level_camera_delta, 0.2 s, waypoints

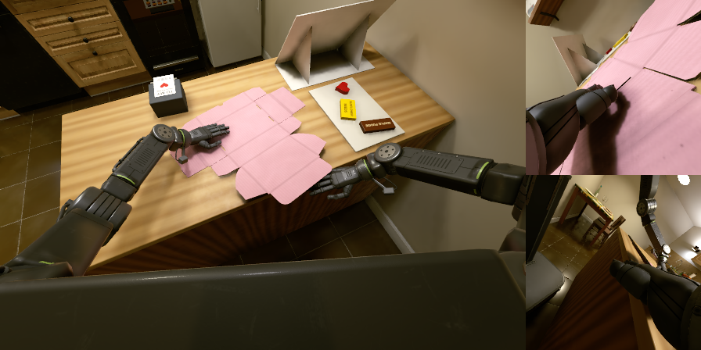R 221 639 281, -22 98 -3, -96 -22 -16, 39, tips 44 74 63, 23 121 81, 4 130 85, -14 122 82, -32 103 72. L -193 656 478, 20 97 16, -76 25 -60, 40, tips 44 -73 63, 22 -121 80, 3 -131 83, -15 -124 80, -33 -104 71. Base. Head -4 61. Camera 1463, 0 88 48, 100 0 0

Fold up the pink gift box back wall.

R488450517499507507501t501500500i500500500m500501499l500501499 L499505499497500502485t501500501i499507508m499511512r498496493l500499499 B500500500 E501500
